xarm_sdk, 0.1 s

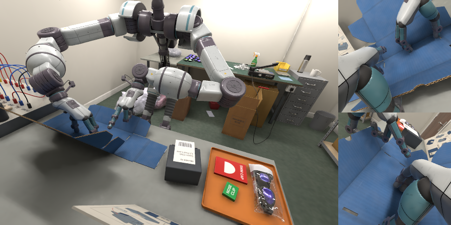R 710 -70 22, 2 3 -100, 5 100 3, 81, tips 22 7 153, 30 108 154, 6 109 154. L 569 57 37, 11 1 -99, -99 -11 -11, 73, tips 25 -24 134, 38 -180 116, 8 -55 93. Base. Camera 1109 436 491, -82 -25 -51, -34 94 9
right.set_servo_cartesian([709.6, -69.8, 21.6, 178.3, 1.3, 177.3])
right.set_gripper_position(579)
right.move_thumb(21.6, 7.3, 153.0)
right.move_index(29.9, 108.4, 154.3)
right.move_middle(6.1, 109.3, 154.5)
left.set_servo_cartesian([569.3, 56.9, 36.6, -173.8, -0.4, -83.6])
left.set_gripper_position(519)
left.move_thumb(24.7, -24.3, 134.0)
left.move_index(37.6, -180.1, 116.5)
left.move_middle(8.3, -54.5, 93.3)
base.move(0.0, 0.0, 0.0)

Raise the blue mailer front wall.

right.set_servo_cartesian([707.2, -71.3, 8.3, 180.0, 0.6, 177.4])
right.set_gripper_position(472)
right.move_thumb(25.5, 15.1, 153.8)
right.move_index(29.7, 106.7, 154.5)
right.move_middle(7.1, 107.5, 155.5)
left.set_servo_cartesian([589.9, 62.7, 57.7, -168.2, -0.3, -83.6])
left.set_gripper_position(508)
left.move_thumb(23.8, -25.2, 133.1)
left.move_index(37.6, -180.6, 115.1)
left.move_middle(8.3, -54.5, 93.5)
base.move(0.0, 0.1, 0.0)
